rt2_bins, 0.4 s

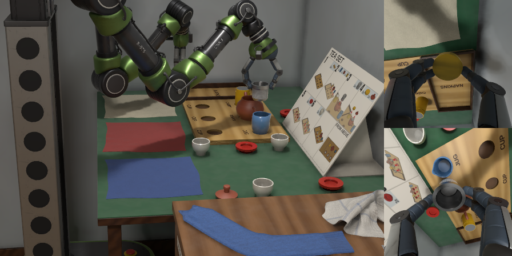R 579 50 161, 0 0 -100, -96 29 0, 51, tips 0 -34 145, 12 35 146, -12 34 146. L 350 414 112, 0 -1 -100, 18 98 -1, 47, tips 0 32 145, 12 -33 146, -12 -31 146. Base. Camera 159 -1870 763, 10 93 -36, 100 -10 2

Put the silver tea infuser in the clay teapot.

0 122 174 123 128 127 155 180 128 128 128 128 128 128 128 128 128 128 128 128 128 128 128 189 128 128 128 128 128 128 128 128 128 128 128 128
